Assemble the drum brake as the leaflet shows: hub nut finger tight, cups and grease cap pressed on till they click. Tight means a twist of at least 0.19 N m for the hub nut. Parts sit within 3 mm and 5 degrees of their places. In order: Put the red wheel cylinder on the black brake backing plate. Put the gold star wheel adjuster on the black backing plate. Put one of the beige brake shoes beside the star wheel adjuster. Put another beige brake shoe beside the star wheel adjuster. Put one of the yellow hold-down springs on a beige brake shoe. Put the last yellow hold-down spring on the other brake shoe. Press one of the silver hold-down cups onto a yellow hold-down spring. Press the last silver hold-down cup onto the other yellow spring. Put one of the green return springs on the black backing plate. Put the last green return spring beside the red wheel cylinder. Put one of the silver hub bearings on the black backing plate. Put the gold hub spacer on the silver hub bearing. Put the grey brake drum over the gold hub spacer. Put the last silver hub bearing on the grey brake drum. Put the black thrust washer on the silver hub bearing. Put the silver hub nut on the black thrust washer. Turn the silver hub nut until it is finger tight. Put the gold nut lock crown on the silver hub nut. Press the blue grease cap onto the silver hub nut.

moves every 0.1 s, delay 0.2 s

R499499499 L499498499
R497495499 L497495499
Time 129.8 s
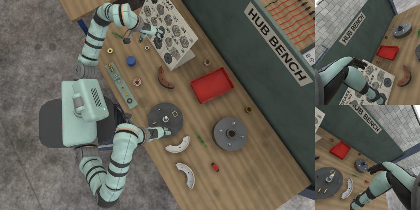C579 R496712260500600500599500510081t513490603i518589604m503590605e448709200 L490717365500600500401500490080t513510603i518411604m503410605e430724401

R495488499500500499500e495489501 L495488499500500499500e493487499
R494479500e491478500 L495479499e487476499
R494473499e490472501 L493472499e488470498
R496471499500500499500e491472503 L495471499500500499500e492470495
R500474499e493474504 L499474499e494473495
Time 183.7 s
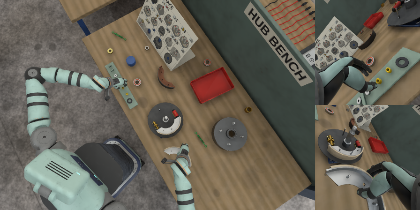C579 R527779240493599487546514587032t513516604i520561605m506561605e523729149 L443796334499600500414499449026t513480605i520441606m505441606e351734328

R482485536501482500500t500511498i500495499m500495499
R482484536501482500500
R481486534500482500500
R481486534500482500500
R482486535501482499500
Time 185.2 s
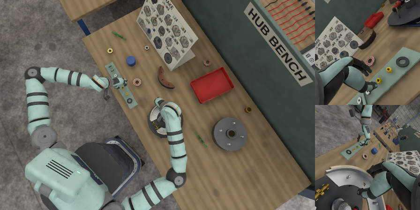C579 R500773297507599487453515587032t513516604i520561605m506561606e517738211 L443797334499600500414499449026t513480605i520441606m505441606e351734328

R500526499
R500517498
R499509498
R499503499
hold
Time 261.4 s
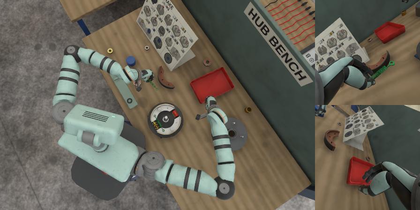C579 R564774300500600500517500599016t513525605i520553605m505554606e562720204 L487787338511598486423500436006t513471605i520452605m505452605e395739358

L527496457500505500500
L527496456500505500500
L527497456500505499500
L526497457500504499500
L524497461500504499500
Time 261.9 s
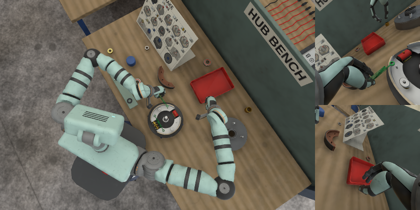C579 R565774300500600500517500599016t513525605i520553605m505554606e562720204 L503786314509598485418499443006t512471605i520452605m505452605e419739352

L520497467500504499500
L512501478
L506505488499501499500
L502505495
L499503499
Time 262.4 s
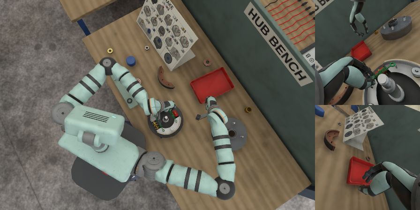C579 R565774300500600500517500599016t513525605i520553605m505554606e562720204 L515786295509598485414500449006t512471605i520452605m505452605e436739342

hold
hold
Lt502488496
hold
hold
hold
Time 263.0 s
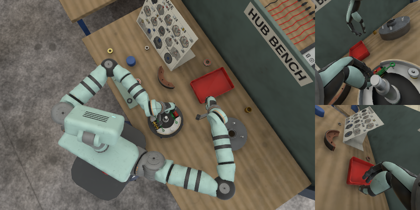C579 R565774300500600500517500599016t513525605i520553605m505554606e562720204 L516788294509598484414500449006t512471605i520452605m505452605e437741341

hold
hold
hold
L498498500
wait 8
L498500500500500499500
L498501500500500498500
L498501500500500497500
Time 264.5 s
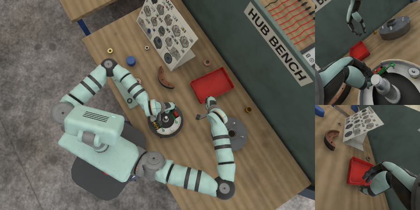C579 R565774300500600500517500599016t513525605i520553605m505554606e562720204 L516788294509598484414500449006t513471605i520452605m505452605e437741341

L498502500499500497500
L499503501499500497500
L499505500
L498506500
L499506500
